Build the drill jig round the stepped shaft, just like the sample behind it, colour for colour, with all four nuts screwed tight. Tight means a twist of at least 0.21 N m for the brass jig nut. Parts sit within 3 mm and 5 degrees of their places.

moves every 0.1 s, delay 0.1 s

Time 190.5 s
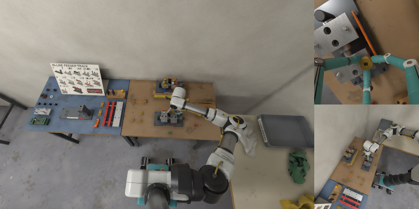C563 R539767369500600500596500528022t500482698i514508699m485509698e611689311

R499500498500525500500
hold
hold
hold
R498500498500497500500t500512497i485492495m515488494
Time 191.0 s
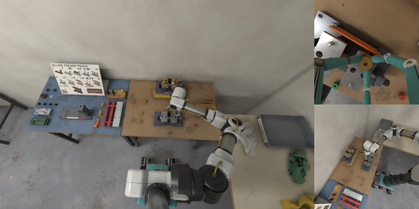C563 R539767369500600500600500496022t500482698i514508699m485509698e610691310

R498500498500491500500t500504499i495497498m505496498
R498500498500477500500t500499500i501500500m499500500e502492503
R499500498500461499500t500499500i501501500m499501500
R499499499500445499500t500498500i501500500m499501500
R499499499500434500500t500498500i501500500m498502500
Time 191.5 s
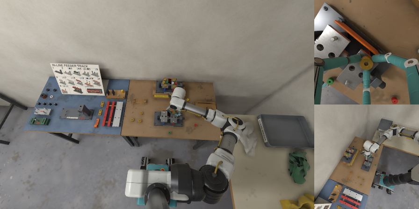C563 R539767368500600500597500526026t500480699i516510699m484510698e611688311

R499498500500429500500t500498500i501500500m498501500e503485504
R499499499500427500500t500499500
R499498500500427500500t500501500
R499499499500427500500t500501500i502502500m499500500e502485505
R499498499500427500500t500499500i503502500
